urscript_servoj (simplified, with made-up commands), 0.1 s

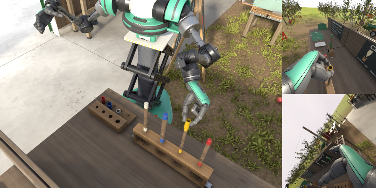R joints 15 42 27 124 -95 55 -102, 489 -270 424, 35 94 4, 93 -34 -10, 96, tips 15 -12 123, 21 106 124, 4 106 125, -13 107 122, -28 104 102. L joints 68 51 -27 80 24 -87 93, 655 495 326, 60 -10 -79, -17 -99 0, 4, tips 16 -34 124, 15 -61 125, 7 -45 62, -10 -43 56, -22 -42 51. Torso joints 254. Base. Camera 1144 567 953, -61 -32 -73, -47 88 0
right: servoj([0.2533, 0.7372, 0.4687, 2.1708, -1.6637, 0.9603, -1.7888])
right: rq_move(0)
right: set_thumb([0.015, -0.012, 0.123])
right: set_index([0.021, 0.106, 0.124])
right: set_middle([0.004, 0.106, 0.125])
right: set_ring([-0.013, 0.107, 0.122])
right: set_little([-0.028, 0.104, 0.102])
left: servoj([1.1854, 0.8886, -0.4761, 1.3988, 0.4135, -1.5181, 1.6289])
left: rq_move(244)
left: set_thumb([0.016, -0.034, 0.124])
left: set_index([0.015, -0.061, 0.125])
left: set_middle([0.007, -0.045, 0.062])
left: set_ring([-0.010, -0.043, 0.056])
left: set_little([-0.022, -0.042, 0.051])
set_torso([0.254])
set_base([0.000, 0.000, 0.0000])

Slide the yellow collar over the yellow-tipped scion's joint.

right: servoj([0.2537, 0.7372, 0.4682, 2.1695, -1.6632, 0.9602, -1.7898])
left: servoj([1.2120, 0.8724, -0.4924, 1.3658, 0.4117, -1.5412, 1.6017])
left: rq_move(255)
left: set_thumb([0.017, -0.044, 0.122])
left: set_index([0.017, -0.051, 0.123])
left: set_ring([-0.011, -0.042, 0.056])
left: set_little([-0.021, -0.041, 0.052])
set_base([0.000, 0.000, -0.0003])
